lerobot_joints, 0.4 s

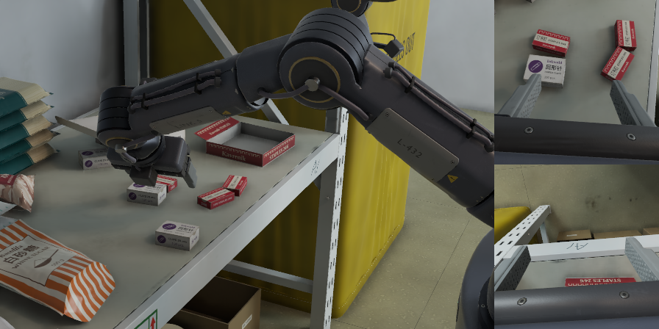R joints -7 25 -10 93 -18 63 7, 478 -258 90, 0 0 -100, 0 100 0, 110. L joints 2 54 -3 60 33 64 81, 652 103 65, 14 -72 -68, -98 -20 0, 80. Torso joints 124. Camera 38 1147 584, 38 -84 -38, -91 -42 4
{"right_j1.pos": -7.4, "right_j2.pos": 24.7, "right_j3.pos": -10.0, "right_j4.pos": 93.2, "right_j5.pos": -17.9, "right_j6.pos": 62.9, "right_j7.pos": 6.6, "right_grip.pos": 100, "left_j1.pos": 2.4, "left_j2.pos": 54.0, "left_j3.pos": -3.3, "left_j4.pos": 59.6, "left_j5.pos": 33.5, "left_j6.pos": 63.6, "left_j7.pos": 81.0, "left_grip.pos": 73, "t1.pos": 123.8}

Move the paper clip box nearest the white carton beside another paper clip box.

{"right_j1.pos": -7.4, "right_j2.pos": 24.7, "right_j3.pos": -10.0, "right_j4.pos": 93.2, "right_j5.pos": -17.9, "right_j6.pos": 62.9, "right_j7.pos": 6.6, "right_grip.pos": 100, "left_j1.pos": 1.9, "left_j2.pos": 59.9, "left_j3.pos": -0.9, "left_j4.pos": 54.6, "left_j5.pos": 41.9, "left_j6.pos": 49.5, "left_j7.pos": 87.0, "left_grip.pos": 73, "t1.pos": 123.7}
